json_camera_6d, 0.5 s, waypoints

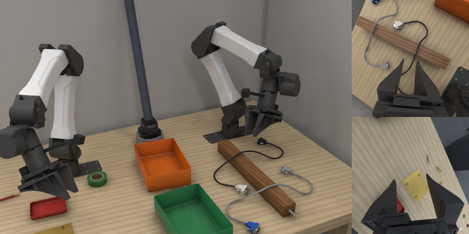R -276 196 1046, 43 90 3, -1 4 -100, 75. L 245 50 1297, -22 98 -3, -62 -11 78, 31. Camera 759, -2 -89 -46
{"right": {"position": [-0.276, 0.196, 1.046], "rotation": [0.901, -0.432, -0.029, -0.014, 0.039, -0.999], "gripper": 0.075}, "left": {"position": [0.245, 0.050, 1.297], "rotation": [-0.756, -0.190, -0.626, -0.617, -0.113, 0.779], "gripper": 0.031}}

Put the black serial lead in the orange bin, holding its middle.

{"right": {"position": [-0.276, 0.196, 1.046], "rotation": [0.901, -0.432, -0.029, -0.014, 0.039, -0.999], "gripper": 0.075}, "left": {"position": [0.236, 0.065, 1.306], "rotation": [-0.764, -0.203, -0.613, -0.596, -0.144, 0.790], "gripper": 0.021}}
